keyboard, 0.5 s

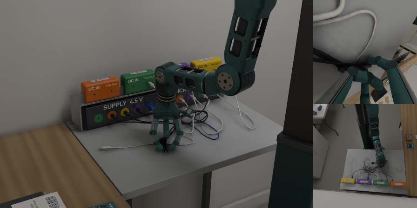R 37 733 1230, 0 83 -56, 1 -56 -83, 30, tips 0 30 107, 16 9 152, -19 11 153. Base. Camera 1563, 0 43 90, 100 0 0

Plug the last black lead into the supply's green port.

> a1 w3 z3 index 6 4 0 middle 0 0 -1
